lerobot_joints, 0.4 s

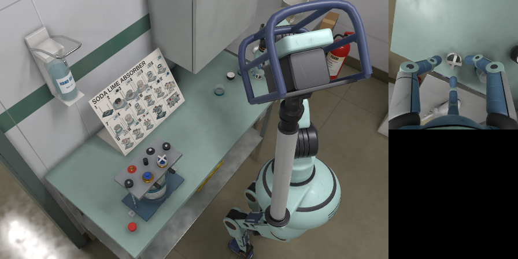R joints 49 47 77 9 51 -58, 369 -462 46, 0 0 -100, 100 5 0, 52, tips 0 -34 147, 29 17 147, -30 17 147. Torso joints 247. Base. Camera -167 767 1283, 37 -47 -80, -78 -62 0
{"j1.pos": 49.4, "j2.pos": 46.7, "j3.pos": 76.7, "j4.pos": 8.7, "j5.pos": 50.9, "j6.pos": -57.7, "grip.pos": 37, "thumb_x.pos": 0.0, "thumb_y.pos": -34.2, "thumb_z.pos": 146.9, "index_x.pos": 29.4, "index_y.pos": 17.0, "index_z.pos": 146.9, "middle_x.pos": -29.8, "middle_y.pos": 17.3, "middle_z.pos": 147.0, "t1.pos": 247.4, "forward.pos": 0.0, "left.pos": 0.0, "turn_left.pos": 0.0}

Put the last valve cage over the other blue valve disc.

{"j1.pos": 49.1, "j2.pos": 47.6, "j3.pos": 76.9, "j4.pos": 8.8, "j5.pos": 49.8, "j6.pos": -57.6, "grip.pos": 37, "thumb_x.pos": 0.0, "thumb_y.pos": -34.1, "thumb_z.pos": 146.8, "index_x.pos": 29.4, "index_y.pos": 17.1, "index_z.pos": 146.9, "middle_x.pos": -29.6, "middle_y.pos": 17.4, "middle_z.pos": 147.1, "t1.pos": 247.4, "forward.pos": 0.0, "left.pos": -0.1, "turn_left.pos": 0.0}
